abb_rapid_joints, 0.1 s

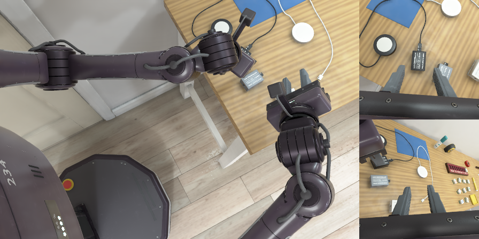R joints 31 8 -18 86 -54 -40 165, 641 21 170, 55 61 -56, 77 -11 63, 30. L joints 21 14 -32 97 16 -89 37, 590 157 82, 46 18 -87, 37 -93 0, 52. Torso joints 741. Camera 310 -92 860, 10 21 -97, 88 -47 -1
T_ROB_R: MoveAbsJ [30.7,7.5,-17.9,86.0,-54.2,-40.5,164.7], vmax, fine, tool0;
T_ROB_R: g_MoveTo 29.9;
T_ROB_L: MoveAbsJ [20.6,14.4,-31.5,96.9,15.6,-88.6,36.7], vmax, fine, tool0;
T_ROB_L: g_MoveTo 52.1;
Set_torso [741.3];

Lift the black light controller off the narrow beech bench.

T_ROB_R: MoveAbsJ [30.7,7.5,-17.9,86.0,-54.2,-40.5,164.6], vmax, fine, tool0;
T_ROB_L: MoveAbsJ [20.1,13.4,-30.9,92.9,15.3,-84.6,36.3], vmax, fine, tool0;
